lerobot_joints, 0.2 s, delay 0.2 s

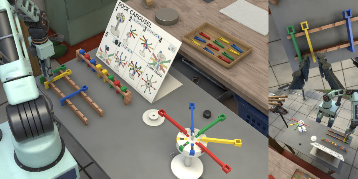R joints -79 47 -19 98 22 40 44, 253 462 79, 0 -1 -100, 7 -100 1, 24. Torso joints 393. Base. Camera -121 -688 1152, 41 57 -71, 82 -58 0
{"j1.pos": -78.5, "j2.pos": 46.7, "j3.pos": -19.2, "j4.pos": 98.1, "j5.pos": 21.8, "j6.pos": 39.7, "j7.pos": 43.8, "grip.pos": 17, "t1.pos": 393.1, "forward.pos": 0.0, "left.pos": 0.0, "turn_left.pos": 0.0}

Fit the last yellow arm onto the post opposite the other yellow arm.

{"j1.pos": -78.2, "j2.pos": 46.7, "j3.pos": -18.9, "j4.pos": 98.6, "j5.pos": 22.1, "j6.pos": 38.8, "j7.pos": 43.2, "grip.pos": 17, "t1.pos": 393.1, "forward.pos": 0.1, "left.pos": 0.1, "turn_left.pos": 0.0}
